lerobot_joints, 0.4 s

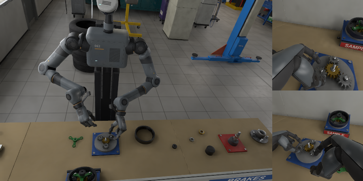R joints 2 47 -40 125 27 -46 65, 463 -71 107, -9 57 -82, 100 6 -6, 17, tips 17 22 123, 25 68 125, 6 43 75, -13 40 67. L joints 8 32 -53 106 -16 -58 120, 523 52 55, 30 -53 -79, -81 -58 8, 24, tips 16 -19 123, 26 -73 125, 6 -45 64, -14 -43 57. Torso joints 733. Base. Camera 1276 1 1034, -77 16 -62, 10 99 13
{"right_j1.pos": 2.0, "right_j2.pos": 46.7, "right_j3.pos": -39.5, "right_j4.pos": 125.2, "right_j5.pos": 27.0, "right_j6.pos": -46.4, "right_j7.pos": 64.6, "right_grip.pos": 18, "right_thumb_x.pos": 17.1, "right_thumb_y.pos": 22.2, "right_thumb_z.pos": 123.4, "right_index_x.pos": 25.4, "right_index_y.pos": 68.2, "right_index_z.pos": 125.0, "right_middle_x.pos": 5.6, "right_middle_y.pos": 43.5, "right_middle_z.pos": 74.8, "right_ring_x.pos": -13.1, "right_ring_y.pos": 40.4, "right_ring_z.pos": 66.7, "left_j1.pos": 8.4, "left_j2.pos": 32.1, "left_j3.pos": -53.3, "left_j4.pos": 106.4, "left_j5.pos": -15.8, "left_j6.pos": -57.9, "left_j7.pos": 119.9, "left_grip.pos": 25, "left_thumb_x.pos": 16.3, "left_thumb_y.pos": -18.8, "left_thumb_z.pos": 123.3, "left_index_x.pos": 25.9, "left_index_y.pos": -73.4, "left_index_z.pos": 124.7, "left_middle_x.pos": 5.6, "left_middle_y.pos": -44.9, "left_middle_z.pos": 64.2, "left_ring_x.pos": -13.5, "left_ring_y.pos": -42.6, "left_ring_z.pos": 56.9, "t1.pos": 733.0, "forward.pos": 0.0, "left.pos": 0.0, "turn_left.pos": 0.0}

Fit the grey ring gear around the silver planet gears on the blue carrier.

{"right_j1.pos": 12.1, "right_j2.pos": 34.9, "right_j3.pos": -50.1, "right_j4.pos": 120.4, "right_j5.pos": 20.3, "right_j6.pos": -54.4, "right_j7.pos": 64.1, "right_grip.pos": 15, "right_thumb_x.pos": 17.0, "right_thumb_y.pos": 25.0, "right_thumb_z.pos": 123.5, "right_index_x.pos": 25.2, "right_index_y.pos": 67.8, "right_index_z.pos": 124.5, "right_middle_x.pos": 5.6, "right_middle_y.pos": 43.7, "right_middle_z.pos": 75.3, "right_ring_x.pos": -13.1, "right_ring_y.pos": 39.4, "right_ring_z.pos": 66.7, "left_j1.pos": 6.6, "left_j2.pos": 42.1, "left_j3.pos": -47.5, "left_j4.pos": 117.5, "left_j5.pos": -6.8, "left_j6.pos": -61.3, "left_j7.pos": 115.2, "left_grip.pos": 30, "left_thumb_x.pos": 16.1, "left_thumb_y.pos": -15.4, "left_thumb_z.pos": 123.3, "left_index_x.pos": 25.8, "left_index_y.pos": -76.8, "left_index_z.pos": 124.7, "left_middle_x.pos": 5.6, "left_middle_y.pos": -44.1, "left_middle_z.pos": 74.2, "left_ring_x.pos": -13.4, "left_ring_y.pos": -40.7, "left_ring_z.pos": 65.6, "t1.pos": 732.5, "forward.pos": 0.0, "left.pos": 0.0, "turn_left.pos": 0.0}
